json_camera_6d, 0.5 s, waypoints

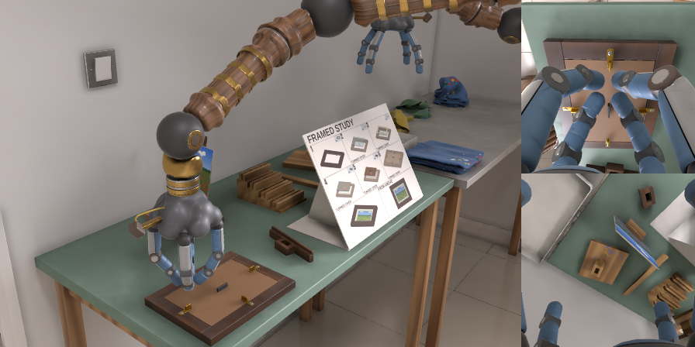R 412 -353 1705, 0 93 37, -71 26 -65, 195, tips 0 -110 179, 109 0 179, 0 109 179, -109 0 179. L -138 197 1015, 0 93 37, -100 3 -8, 18, tips 0 19 179, 19 0 179, 0 -19 179, -19 0 179. Base. Camera 1433, 0 -93 -37
{"right": {"position": [0.412, -0.353, 1.705], "rotation": [0.704, 0.261, -0.661, -0.710, 0.260, -0.654], "gripper": 0.195, "thumb": [0.000, -0.110, 0.179], "index": [0.109, 0.000, 0.179], "middle": [0.000, 0.109, 0.179], "ring": [-0.109, 0.000, 0.179]}, "left": {"position": [-0.138, 0.197, 1.015], "rotation": [0.085, 0.367, -0.926, -0.996, 0.031, -0.079], "gripper": 0.018, "thumb": [0.000, 0.019, 0.179], "index": [0.019, 0.000, 0.179], "middle": [0.000, -0.019, 0.179], "ring": [-0.019, 0.000, 0.179]}, "base": [0.000, 0.000, 0.000]}

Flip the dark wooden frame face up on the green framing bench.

{"right": {"position": [0.413, -0.353, 1.705], "rotation": [0.704, 0.261, -0.661, -0.710, 0.259, -0.654], "gripper": 0.195, "thumb": [0.000, -0.110, 0.179], "index": [0.109, 0.000, 0.179], "middle": [0.000, 0.109, 0.179], "ring": [-0.109, 0.000, 0.179]}, "left": {"position": [-0.137, 0.194, 1.013], "rotation": [0.086, 0.366, -0.927, -0.996, 0.037, -0.078], "gripper": 0.018, "thumb": [0.000, 0.020, 0.179], "index": [0.019, 0.000, 0.178], "middle": [0.000, -0.019, 0.178], "ring": [-0.019, 0.000, 0.179]}, "base": [0.000, 0.000, 0.000]}
